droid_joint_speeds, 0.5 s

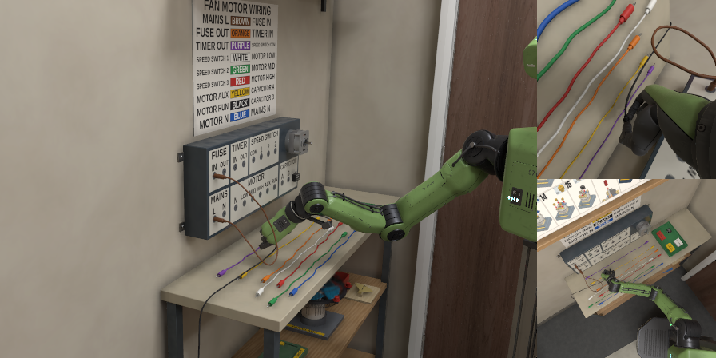R joints 22 37 95 -88 -43, 523 -529 60, -15 -83 -53, 89 12 -44, 0, tips 18 39 105, 18 61 107, 6 45 64, -10 42 56. Torso joints 664. Base. Camera 1205 846 647, -42 -87 -25, -90 43 2

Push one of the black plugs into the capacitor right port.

[-0.18, -0.03, 0.40, -0.18, -0.36, 1.00, 0.000, 0.000, 0.000, 0.000, 0.000, 0.000, 0.000, 0.000, 0.000, 0.000, 0.000, 0.000, 0.000, 0.000, 0.000, 0.000]
